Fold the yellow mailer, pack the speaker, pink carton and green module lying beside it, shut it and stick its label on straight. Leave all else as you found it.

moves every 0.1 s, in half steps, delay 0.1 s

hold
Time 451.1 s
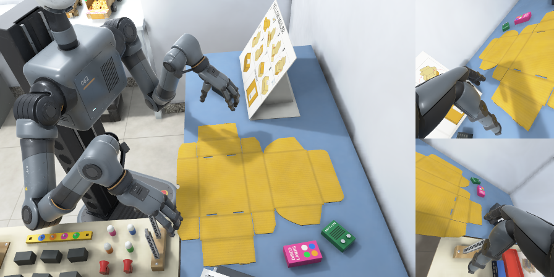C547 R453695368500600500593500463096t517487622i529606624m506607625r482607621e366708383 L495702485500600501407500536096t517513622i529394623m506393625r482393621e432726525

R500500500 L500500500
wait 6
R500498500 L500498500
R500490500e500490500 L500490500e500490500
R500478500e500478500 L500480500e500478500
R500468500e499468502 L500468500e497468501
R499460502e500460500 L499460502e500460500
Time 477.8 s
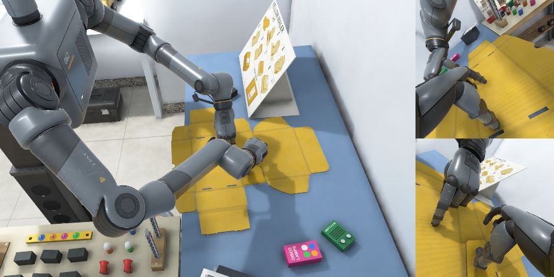C547 R523723434513597523547474585037t517510614i527583616m506544575r487540567e444654347 L498727457501600499485501599061t516506624i528403626m506455563r486457557e428662533

R509506500
hold
hold
R504496500
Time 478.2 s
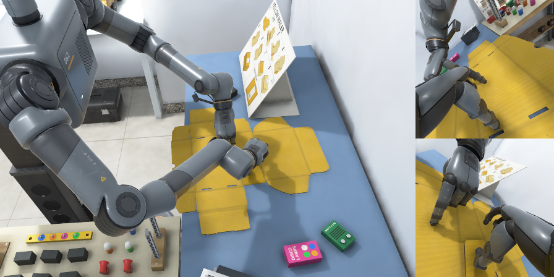C547 R523723434513597523547474585038t517510615i527583616m506544575r487540567e445654347 L498727457501600499485501599061t516506624i528403626m506455563r486457557e428662533

R503464495
R502430487t500500499
R494424472
R486436462503498499500
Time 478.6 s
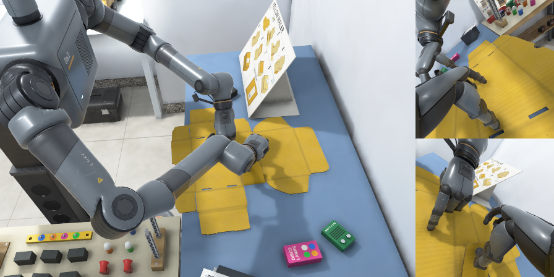C547 R523713432513597523547474585038t517509615i527583616m506544575r487540567e443649341 L498727457500600499485501599061t516506624i528403626m506455563r486457557e428662533

R475454447504496500500
R467466436504494500500
R461482427504492500500
R460494419507490499500
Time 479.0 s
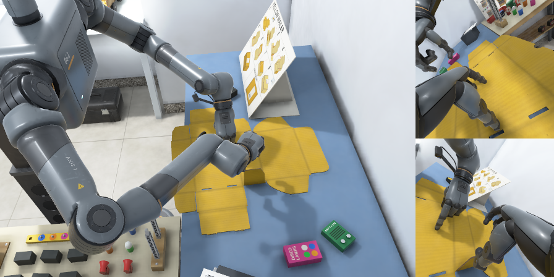C547 R516702420514596526543471585038t517509614i527583616m506544575r487540567e435639328 L498727457500600499485501599061t516506624i528403626m506455563r486457557e428662533

R461506413507486499500
R463514414507482499500 Lt500487502i499513501
R466522416510480498500
R470528418510478498500
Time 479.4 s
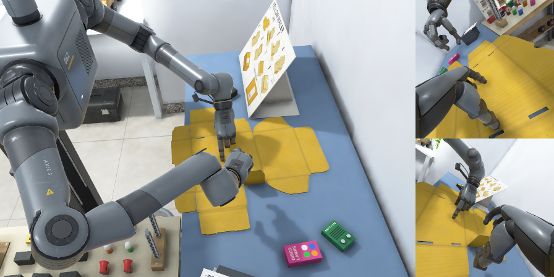C547 R508703403513594531535467588038t517509614i527583616m506544575r487540567e427634321 L498727457501600499485501599061t516507624i528403626m506455563r486457557e428662533

R476538423509480500500 Lt501490502i500509501
R483546431507484499500 Lt501493502i500506502
R489558441504488500500 Lt501495501i500504501m500500501
R497562453 Lt501497501i500503501m500501502r500501502
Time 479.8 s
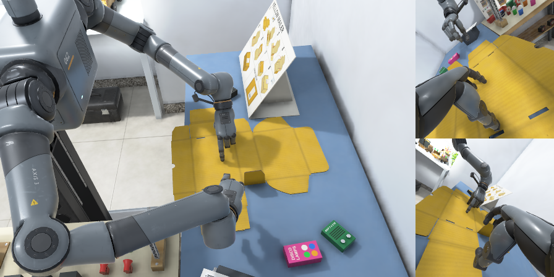C547 R501711385510592539521460589038t517509614i527583616m506544575r487540567e418642322 L498727457500600499485501599062t516507624i528402626m506455563r486457557e428662533

R502540474502498501500 Li500502500m500501503r500501503
R504514493 Lt500498501i500501500m500501504r500501503
Lm500500504r500501503
Lt500494501i500505501m500500502
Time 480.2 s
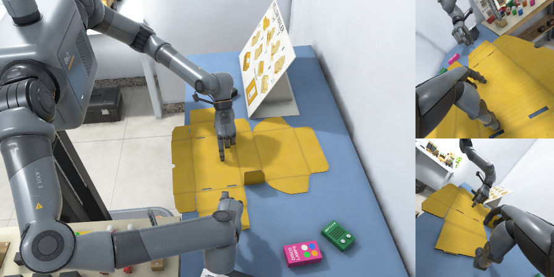C547 R500718380509591540519459589038t517509614i527583616m506544575r487540567e418645323 L498727457500600499485501599062t517507624i528402625m506456567r487459560e428662533

R504506500 Lt500493502i499507502m500500499r500499499
R506522501e511504505 Lt501493501i500506501m500500497r500499498
R507536504499498502500 Lt501495501i500504500
R507538504 Lt501497501i500503500m500499500
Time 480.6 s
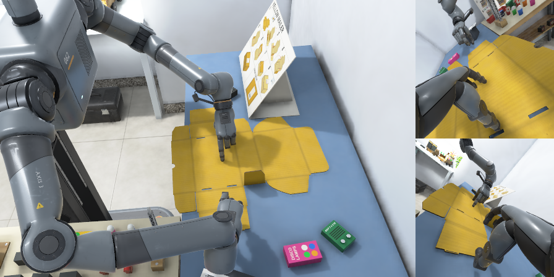C547 R500721380509591540519459589038t517509614i527583616m506544575r487540567e420646325 L498727457501600499485501599062t516507623i528402626m506456566r487458559e428662533

R504534504 Li500502501m500500502r500501501
R504518515 Lt500498501i500501501m500500503r500501502
R501506525 Lm500501503r500501503
R500506522t500500501 Lt500497501i500502500m500500503r500500503
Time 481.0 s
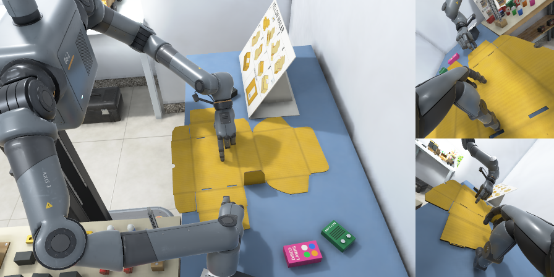C547 R501726382508591540518460590038t517509614i527583616m506544575r487540567e421649327 L498727457501600499485501599062t517507624i528402626m506456568r487459560e428662533

R502506519 L497526505t500492502i499506501m500500501r500500501
R503508517t502503501 Lt500487503i499511502m500500498r500499498
L498526508t500486503i499512502m500500497
R502508514t502504500 Li499511501m500500497r500500497
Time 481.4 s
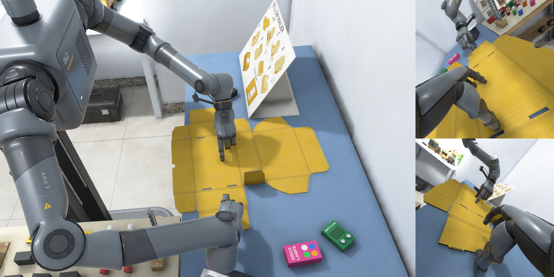C547 R501725382508592538519461590040t516507615i527583616m506544575r487540567e421648326 L498727457501600499485501599061t516507624i528403626m506456570r487459562e428662533

R503498513t502505500 Lt501486503i499513502m500500497r500499497
R503484513 Lm500500497
R502468519t502506499
R500458527t502507498
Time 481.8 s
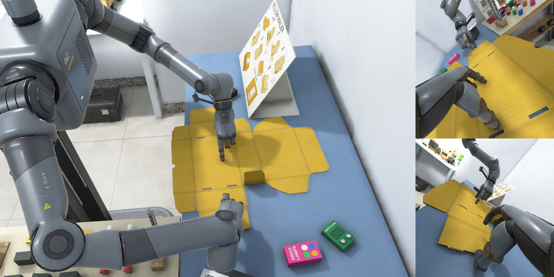C547 R501723383508592538518461590041t516506616i527583616m506544575r487540567e420646325 L498727457500600499485501599060t516506624i528403626m506456565r487458558e428662533

R498452539t502508498 L496526507t501485503i499514502m500499499r500500499
R496454552e499478488 Li499515502
R497468559t502508498e504484493 Lt501484503m500499499
R497482555t503506498
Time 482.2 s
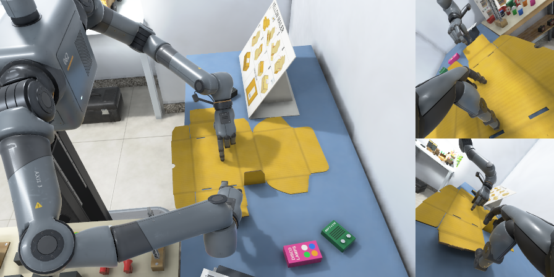C547 R500712389509592538518461590037t517510614i527583616m506544575r487540567e420640322 L498727457501600499485501599060t516505624i528403626m506455564r486457557e428662533

R501492525
R504498487t502501501
R508506457t501500501 L498528504
R507510450t500499501
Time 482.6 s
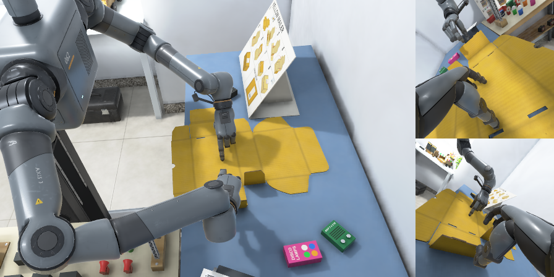C547 R500709391508592539518460590033t519514613i527583616m506544575r487540567e420640321 L498727457500600499485501599059t516504624i528403626m506455563r486458557e428662533

R507508468t500498501
R506504487t499498501
Rt499497501
R504504500
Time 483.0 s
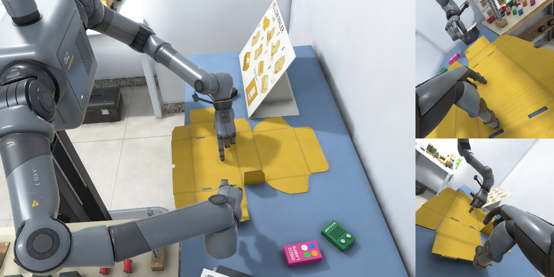C547 R500710385508591540518459590035t518512614i527583616m506544575r487540567e419641321 L498727457500600499485501599059t516504624i528403626m506455563r486458557e428662533

R504500504t499496503i500503503 L497520505
R504482527496498500500t499493508i501507509 L500484509502500501500
R505464552491498500500t499486508i501510508 L503446513500498500500
R504468572487496503500t500484505i501512505e532472498 L513426522495492497500t500496501i500503500
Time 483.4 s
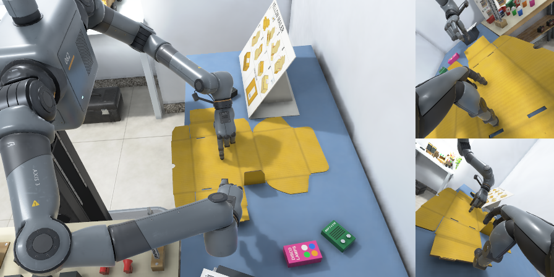C547 R501708388508592538518461591046t517505621i528590623m506544575r487540567e420638320 L498724458500600500485500599042t517493627i527415628m506455563r486458557e428660536

R504480585483494503500t500487500i501509501 L517432538493484496500t500513497i502486497m500501512r500502510
R506494595479492503500t500493499i501508499 L526454551488476496500t500508497i501491497
R506502599479492503500 L537472561485472495500t500501495i500500494
R508506600479494503500 L542480568485470495500t500495494i500508492m500500502
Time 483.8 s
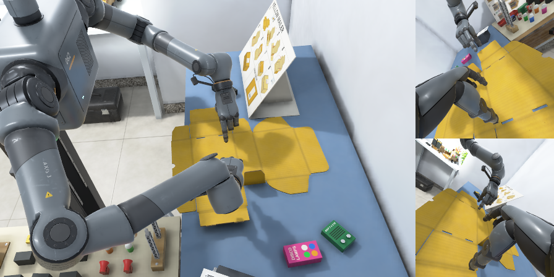C547 R502705404504596527514473595066t517490623i529601625m506544575r487540567e429636323 L502712465503600494474506596050t517499625i528408626m506456573r487460564e424658541

R508506600479494503500 L543484571485468495500t500493491i500504495
R508508596479492501500 L539488569483468494500t500496493i500503494
R506514590479492501500 L537492565486470493500t500497500i500503500
R503526580484492501500 L533508555487476494500t500490501i499512497m500500498r500500498
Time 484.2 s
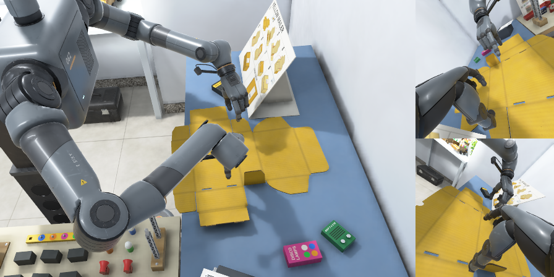C547 R503707428501600509508491599068t517489622i529604624m506544575r487540567e447641338 L512708482512598483450521584038t517491616i527416617m506456575r487459567e415657547

R503540566487490500500 L527528540491480496500t500498500i500502500m500499500r500501500
R503558548491488500500 L515552523495488497500t500493497i500505498m500500498r500500498
R501572534496486498500e520524550 L508564511496494498500t500490497i499508498m500500497r500500497
R498568517 L503544504
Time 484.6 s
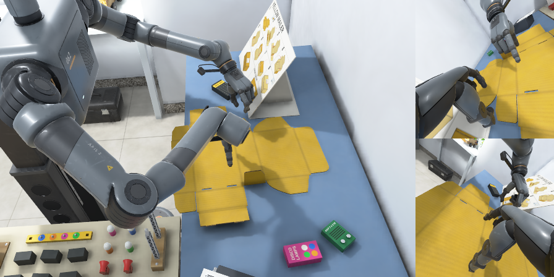C547 R504717441499600500500500600068t517489622i529604624m506544575r487540567e454647351 L517716490517596478441527576028t517484616i526423616m506456573r487460565e413660545

R498550504 Lt500509499i501491500m500500503r500500502
R498544499500500500500 L498500499m500500504
R498542499 Lr500500503
R497532496 Li500497500
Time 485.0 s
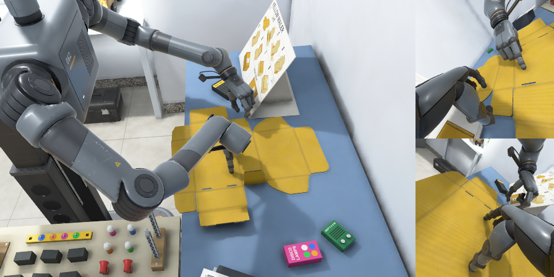C547 R504727443500600501498499600070t517488622i529604624m506544575r487540567e453650355 L517719490517596478440528575034t517488615i527418616m506456575r487460566e413660544

R499532497497500501500 L504504502
R499532497
Rt501503501 L505504503
hold
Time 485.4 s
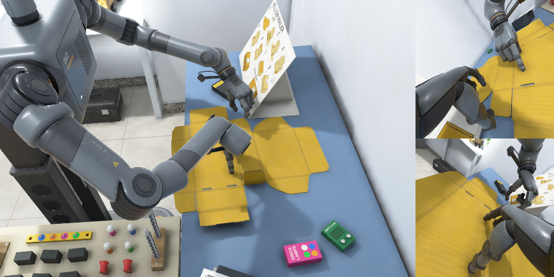C547 R504727443500600502497498600071t517486622i529603625m506544575r487540567e453651355 L516719489517596478441528575037t517490614i527417616m506456575r487460567e413660544

Rt500504502
hold
Rt500505502
L506516501
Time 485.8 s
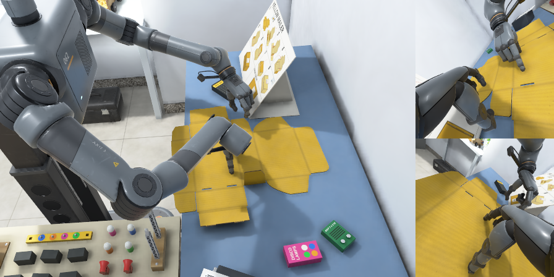C547 R504727443500600502497498600070t517487622i529603625m506544575r487540567e453651355 L516719490518596478441528575037t517490614i527417616m506456575r487460567e413660544

Rt500505502 L508534502
L506542501
Ri500502499 L506538501
Rt500506502 L506528501
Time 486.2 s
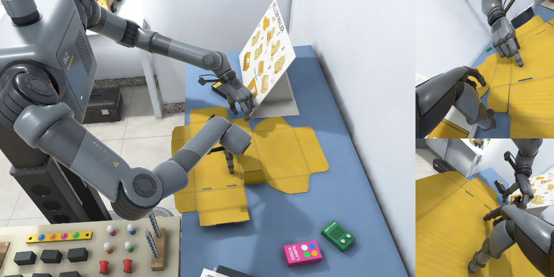C547 R504727443500600502497498600070t517487622i529603624m506544575r487540567e453651355 L516725490517596478440528575037t517490614i527417616m506456575r487460567e414663542

R498532495 L506514501
Rt500507502
hold
Ri500499500
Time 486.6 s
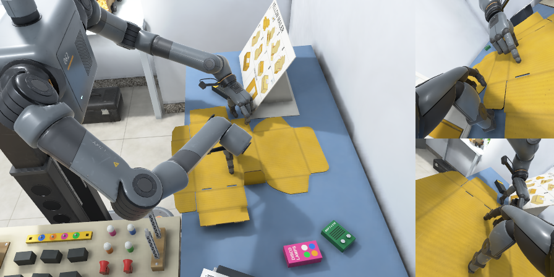C547 R504727443500600501497499600070t517488622i529604624m506544575r487540567e453651355 L516727490517596478440528575037t517490614i527417616m506456575r487460567e414663541

Ri500498500
Rt500507502i500496501
Ri499494502 L508506502
Rt500508502i499492502 L510508503
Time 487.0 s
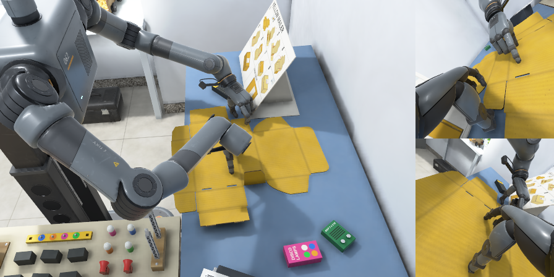C547 R504727443500600501497499600070t517488622i529604623m506544575r487540567e453651355 L516727490517596478440528575037t517490614i527417616m506456575r487460567e414663541

Ri499490503
Ri499488503 Lt499501500
Rt500509503i498487503
Rt500510503i498486503 Lt498501500
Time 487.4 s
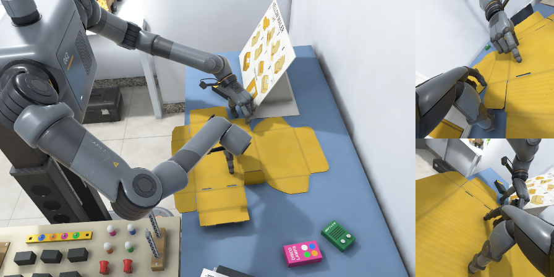C547 R504727443500600502497498600070t517487622i529603624m506544575r487540567e453651355 L517727490517596478440528575037t518490614i527417616m506456575r487460567e415663541

Ri498485503
Rt501511503
L506510501t499501501
Rt501512504 L506514501
Rt501513504
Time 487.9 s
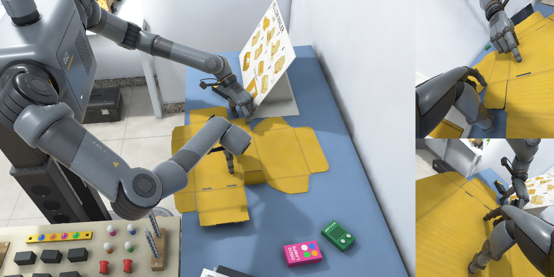C547 R504727444500600502497498600070t516486622i529602624m506544575r487540567e453651355 L517727490517596478440528575037t517490614i527417616m506456575r487460567e415663541

Lt499502501
Rt501513504
hold
Rt501514504 L504512496
L506508483t498502502
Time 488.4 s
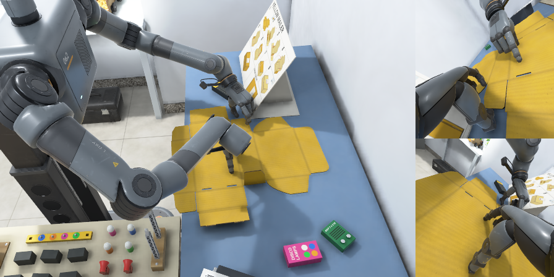C547 R504727444501600502498498600069t516487622i529602624m506544575r487540567e453651355 L517727490517596479440527575037t517490614i527417616m506456575r487460567e415663541

Rt501514504 L508506475
Rt502515504 L507506481
Lt501500501
Lt502498500
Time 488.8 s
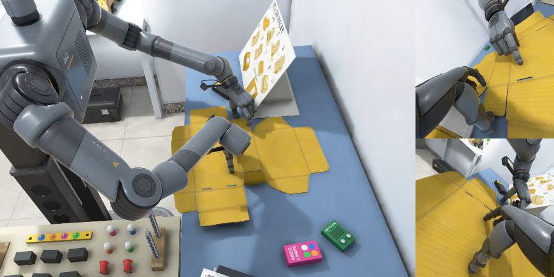C547 R504727444501600502497498600069t517487622i529602624m506544575r487540567e453651355 L517727487517596479440527576040t514493615i527417616m506456575r487460567e416663540

Rt502516504 Lt503498500
L503508495t503497500
L503498495
Rt502517504 L504484493t504497499
L504466487t504496499
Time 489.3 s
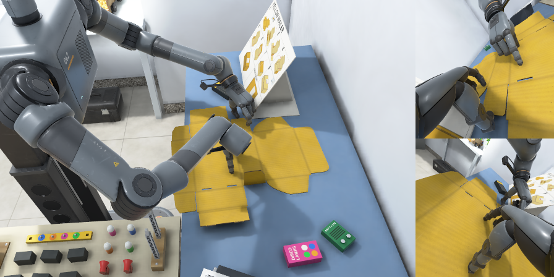C547 R504727444500600502497498600069t517487622i529602624m506544575r487540567e453651355 L517725487517596479441527576040t515493616i527417616m506456575r487460567e415663541

L505456476t505496498
Rt501518504 L507454463
L507462463t505496498
L504484487
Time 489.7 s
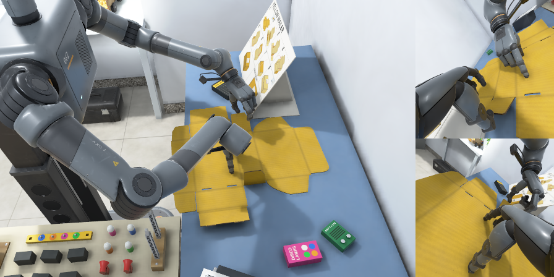C547 R504727443500600502497498600069t517488622i529603624m506544575r487540567e453651355 L518714482518596479441527576037t517490614i527417616m506456575r487460567e416661542

L503508517t504498500
Rt502518504 L500524540
R498532495 L501538547t501500501
L503558530t499501501
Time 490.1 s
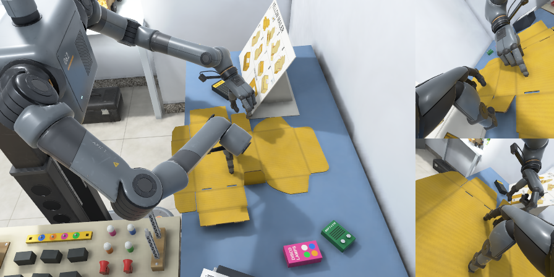C547 R504727443500600502497498600069t517488622i529603624m506544575r487540567e453651355 L517718488517596478441528575035t521488614i527417616m506456575r487460567e414661544

R498532495 L506564505t497502501
Rt502518504 L508540479t497502500
L508512466
L510486467
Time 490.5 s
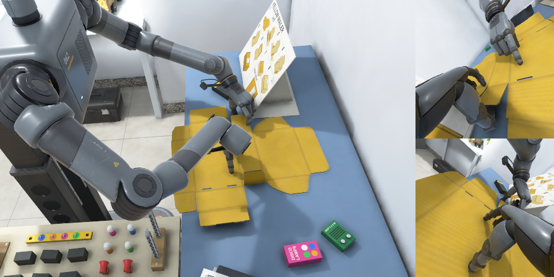C547 R504727443500600502497498600069t517488622i529603624m506544575r487540567e453651355 L517726487517596478441528575037t518490614i527417616m506456575r487460567e415663540

Rt502519504 L511472470
L510464467
L509464460
L510472449501500503500
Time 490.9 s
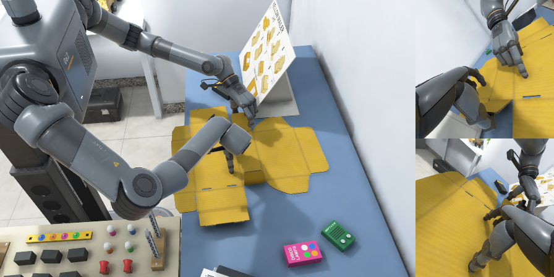C547 R504727443500600502497498600069t517488622i529603624m506544575r487540567e453651355 L519719478517596478440528575038t517491614i527417616m506456575r487460567e417664539

L512484441503498504500
L513502439504492502500
R498532495 L515516443500490500500t500499500
L511528456500494500500
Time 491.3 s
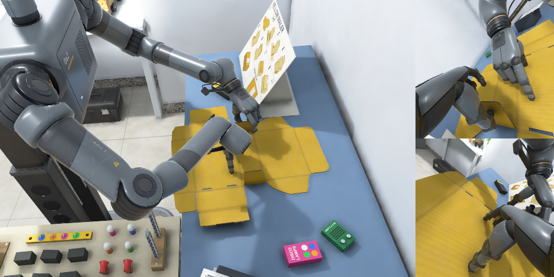C547 R504727443500600502497498600069t517488622i529603624m506544575r487540567e453651355 L521718465517597480437526573038t517491614i527417616m506456575r487460567e420667532

Rt501520504 L509532469
L506534479
L505528485
hold
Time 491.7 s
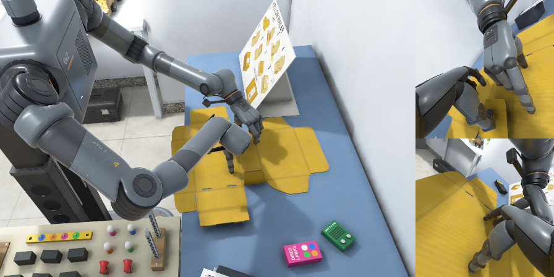C547 R504727443500600502497498600069t517488622i529603624m506544575r487540567e453651355 L521723459517597481436526573037t517490614i527417616m506456575r487460567e422670527

L504508500
Rt501519504
hold
Rt501518504 L505492503
L504456509
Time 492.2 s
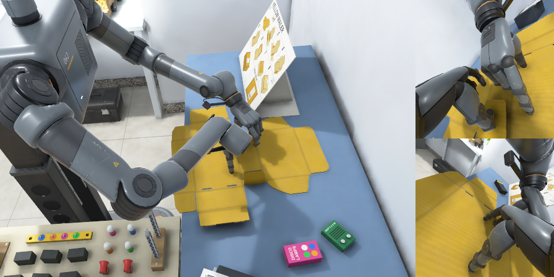C547 R504727443500600502497498600069t517488622i529603624m506544575r487540567e453651355 L521724459517597481436526573037t517490614i527417616m506456575r487460567e422670526

Rt501517504 L498428517
L487428529497500501500t500501500
L476440539497502501500
L463456551496504498500
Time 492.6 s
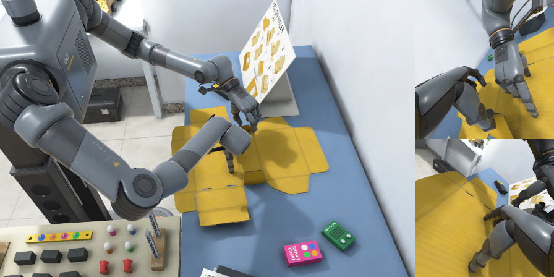C547 R504727443500600502497498600068t517488622i529603624m506544575r487540567e453651355 L517707465518596480437527573038t517491614i527417616m506456575r487460567e418666535

L452472561496506498500
L444486566495508497500
L442498571495510497500
L443510574492514498500e437456554
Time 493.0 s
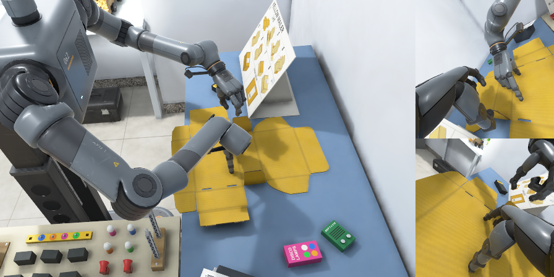C547 R504727443500600502497498600068t517488622i529603624m506544575r487540567e453651355 L504702478520595476442531575038t517491614i527417616m506456575r487460567e404659548

L447518579492518498500e444456546
L452526579492522498500e451466531
L457534577490522497500
Rt502518504 L464540571491520496500
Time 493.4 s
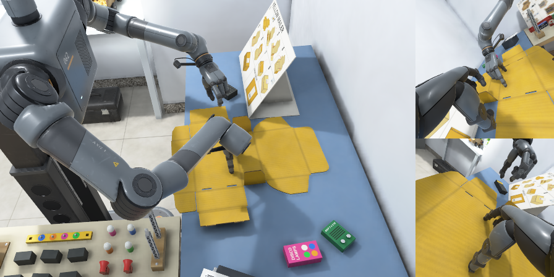C547 R504727443500600502497498600068t517488622i529603624m506544575r487540567e453651355 L493705492519593469453536580038t517491614i527417616m506456575r487460567e394653555

L471548566495516497500
L483560556496510500500
L494560544497506501500
L500536522
